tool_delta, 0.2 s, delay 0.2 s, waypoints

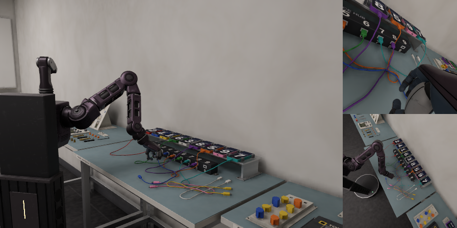R -82 485 1410, 2 100 1, 100 -2 1, 8, tips 15 25 90, 15 55 92, 5 37 62, -8 34 56, -18 33 50. Base. Camera 569, 0 17 99, 100 -1 0

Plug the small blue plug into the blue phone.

R446492514501500476499t500500500i500501500m500500500r500500500l500500500 B500500500
